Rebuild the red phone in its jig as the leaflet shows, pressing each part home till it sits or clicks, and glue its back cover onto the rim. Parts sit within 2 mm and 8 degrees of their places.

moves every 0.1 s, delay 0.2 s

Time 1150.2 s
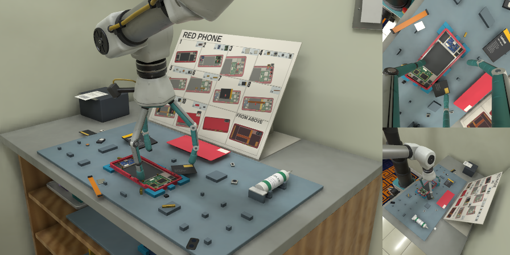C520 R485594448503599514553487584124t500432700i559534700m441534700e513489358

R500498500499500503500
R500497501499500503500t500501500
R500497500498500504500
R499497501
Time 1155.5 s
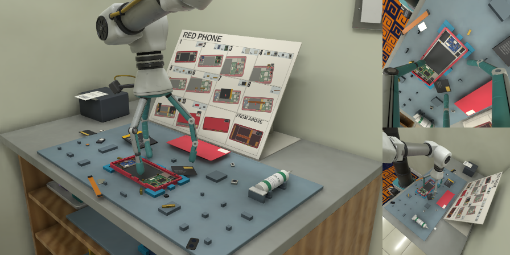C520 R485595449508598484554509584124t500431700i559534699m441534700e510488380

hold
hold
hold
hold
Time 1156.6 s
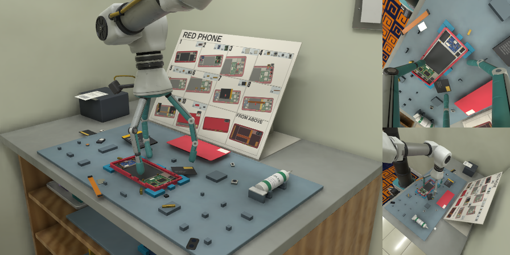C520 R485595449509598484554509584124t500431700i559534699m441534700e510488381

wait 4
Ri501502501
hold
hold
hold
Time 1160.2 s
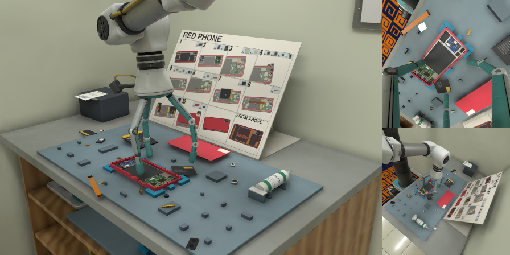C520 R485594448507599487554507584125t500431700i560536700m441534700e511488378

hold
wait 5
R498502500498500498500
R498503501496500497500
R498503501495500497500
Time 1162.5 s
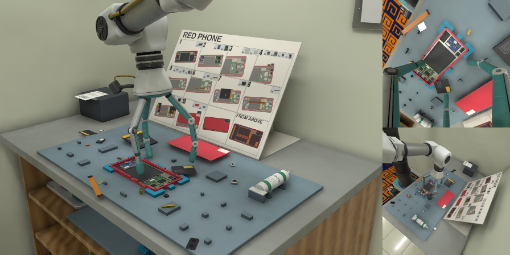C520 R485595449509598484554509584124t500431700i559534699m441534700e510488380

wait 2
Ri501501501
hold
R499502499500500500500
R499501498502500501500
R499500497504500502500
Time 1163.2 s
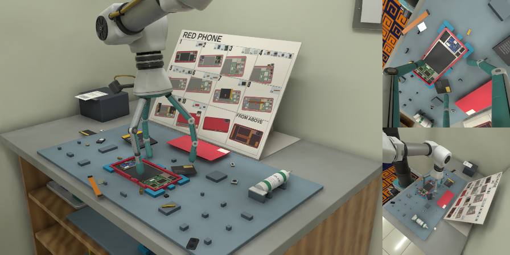C520 R485595449508598484554509584124t500431700i559534700m441534700e510488380

R499499498i501502500
Ri500500499
hold
hold
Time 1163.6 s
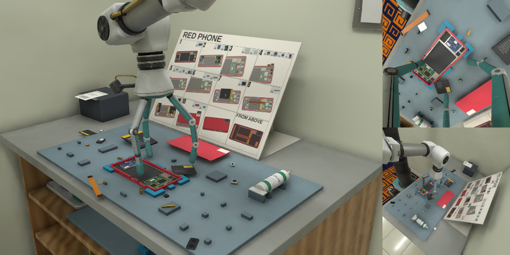C520 R486594448507599488554507584125t500431700i560535700m441534700e511488377

hold
R499501499
R499502500498500499500
R498503500496500498500
R498503501496500498500
R498502500497500498500
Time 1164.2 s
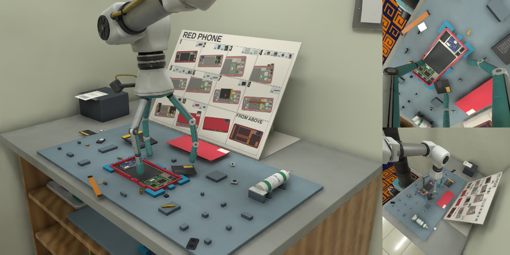C520 R486594448507599488554507584125t500431700i560535699m441534700e511488377

hold
hold
Ri500500501
hold
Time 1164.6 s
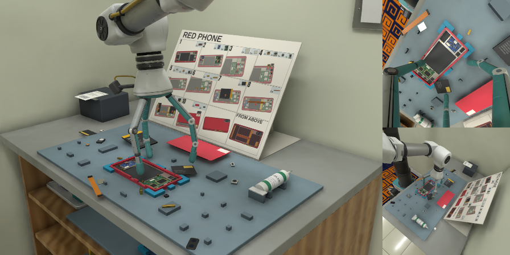C520 R485595448508598484554509584124t500431700i559534699m441534700e510488380

hold
R499502499
hold
hold
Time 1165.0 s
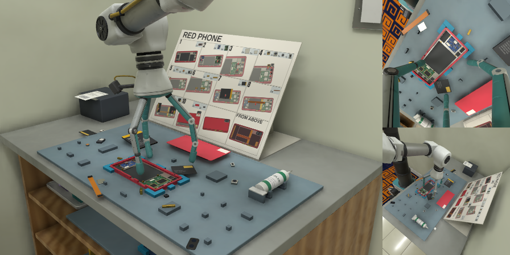C520 R485595448508598485554509584124t500431700i559534699m441534700e510488380

hold
hold
hold
hold
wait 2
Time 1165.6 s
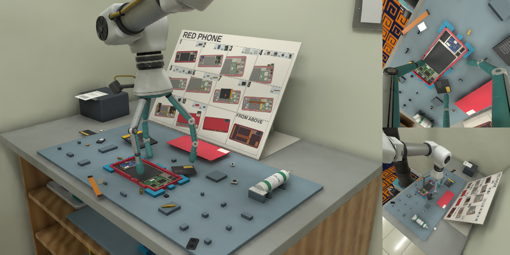C520 R485595448508598485554509584124t500431700i559534700m441534700e510488380

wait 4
R499501498501500501500
R499499498503500502500
R499499498504500502500
hold
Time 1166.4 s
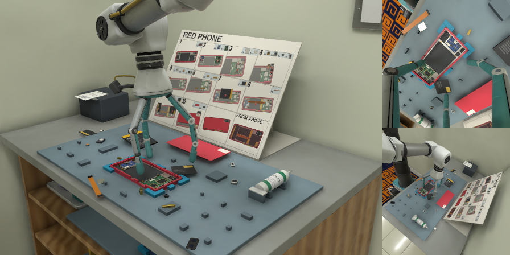C520 R485595448508599485554509584124t500431700i559534700m441534700e510488380

hold
hold
hold
hold
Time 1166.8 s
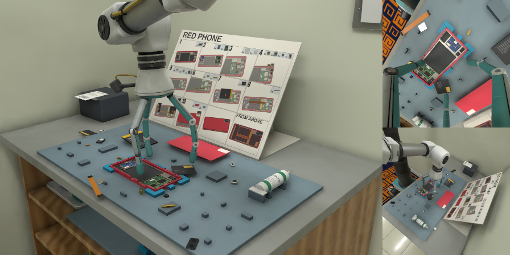C520 R485594448506599488554507584124t500431700i559534700m441534700e511488376

hold
R498502500497500498500e498498511
R498503501495500497500
hold
hold
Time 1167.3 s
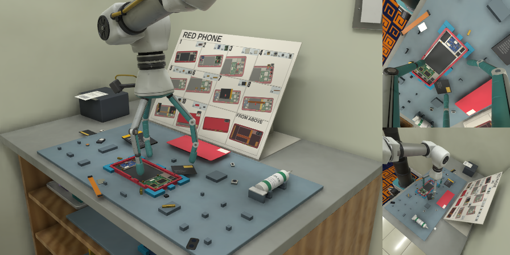C520 R485595448507599487554507584124t500431700i559534700m441534700e511488377

Ri500501500
hold
Ri500501500
hold
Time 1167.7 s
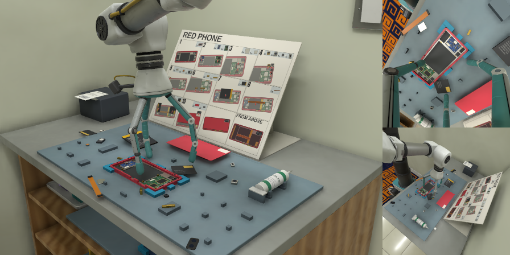C520 R485595449508598484554509584124t500431700i559534700m441534700e510487380

hold
hold
hold
hold
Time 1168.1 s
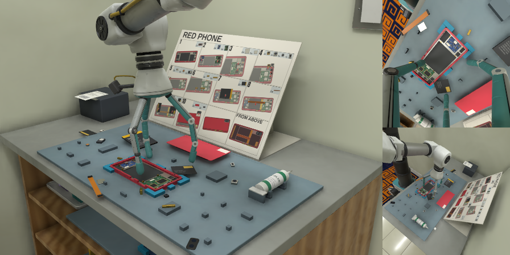C520 R485595449508598485554509584124t500431700i559534700m441534700e510487380

hold
Ri501502500
hold
hold
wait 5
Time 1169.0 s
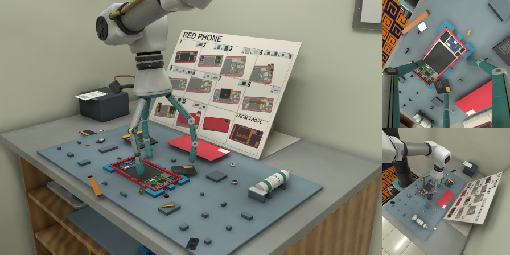C520 R485595448508598485554509584124t500431700i559534699m441534700e510487380

hold
R499501498502500501500
R499499498504500502500i500502500
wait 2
Ri500499500
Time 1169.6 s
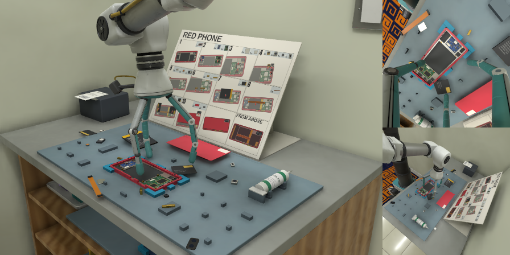C520 R485595448507599486554508584125t500431700i559535700m441534700e511487379

R499500500
hold
hold
R498502500498500499500
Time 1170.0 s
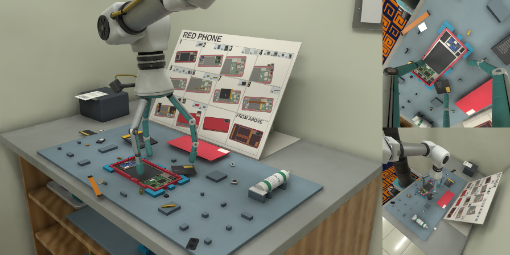C520 R485594448506599488554507584124t500431700i559535699m441534700e511487377

R498503501496500498500
R498503501496500497500
R498502501497500498500
hold
hold
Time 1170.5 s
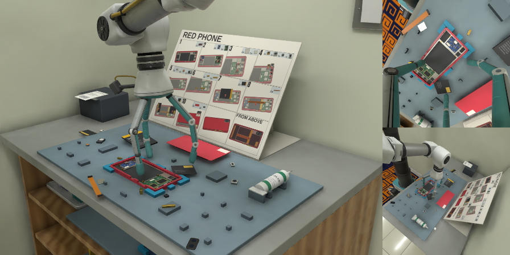C520 R485595449508599485554508584124t500431700i559534699m441534700e510488380

hold
hold
hold
hold
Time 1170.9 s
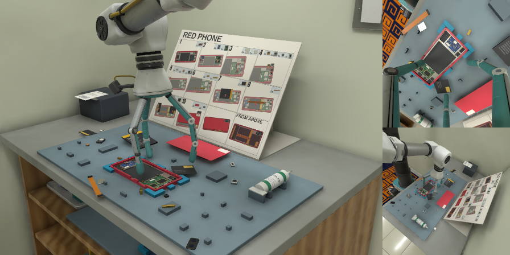C520 R485595449508598484554509584124t500431700i559534699m441534700e510488380

hold
hold
hold
hold
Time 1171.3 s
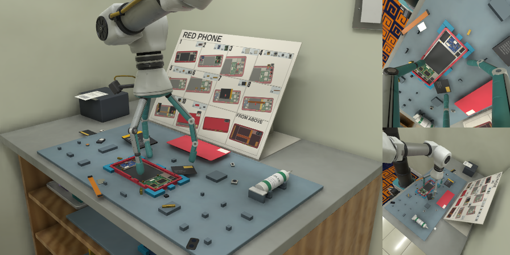C520 R485595449508598484554509584124t500431700i559534699m441534700e510488380

hold
Ri501500501
hold
hold
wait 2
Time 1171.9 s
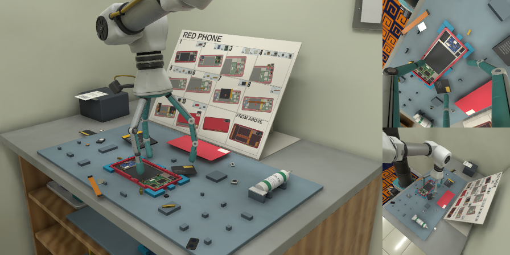C520 R485595449508598485554509584124t500431700i559534700m441534700e510488380

hold
R499502498
R499501498501500501500i501501500
R499500497503500502500
R499499498504500502500
R499499498
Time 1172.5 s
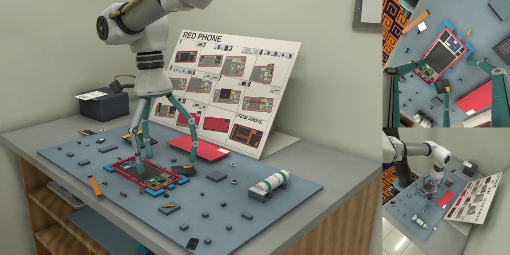C520 R485595448508599485554508584124t500431700i559534700m441534700e510487380

hold
hold
hold
hold
hold
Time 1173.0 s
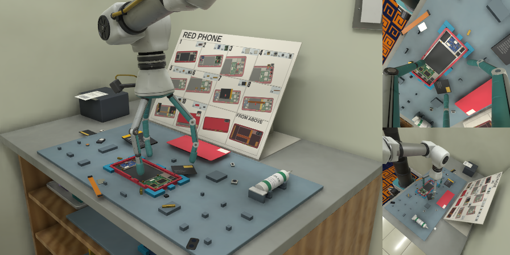C520 R485594448506599488554507584125t500431700i560535700m441534700e511487377

R498502500497500498500
R498503501495500497500
hold
hold
Ri500501500
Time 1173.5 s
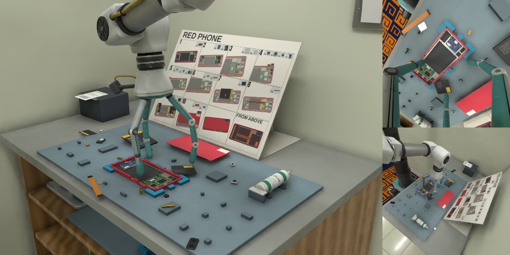C520 R485595448508599485554508584124t500431700i559534700m441534700e511488379

hold
hold
hold
hold
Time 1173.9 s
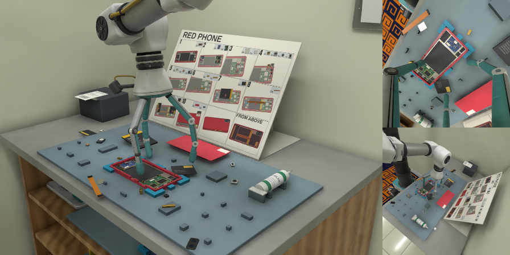C520 R485595448508598485554509584124t500431700i559534699m441534700e510488380

Ri500501500
hold
hold
hold
hold
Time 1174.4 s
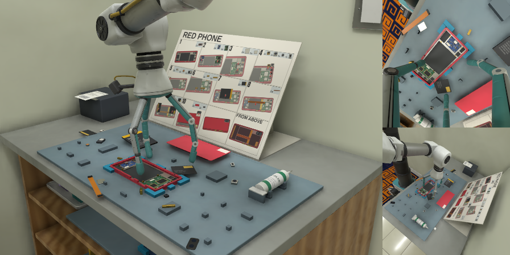C520 R485595448508598485554509584124t500431700i559534699m441534700e510488380

hold
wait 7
R499500499501500501500
R499499498503500502500
R499499498504500502500
